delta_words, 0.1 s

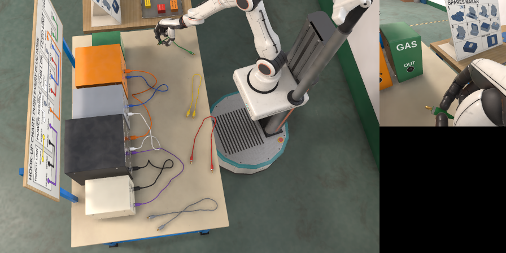R -127 1570 1163, -33 87 -36, -72 1 69, 0, tips 24 51 155, 26 79 157, 9 64 89, -14 61 79, -31 59 72. Base. Camera 1683, 2 93 38, 100 -3 0

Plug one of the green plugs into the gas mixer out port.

R left 19 down 8 near 1 cw 7t503519490i504481489m500500500r500500499l501500500 B500500500
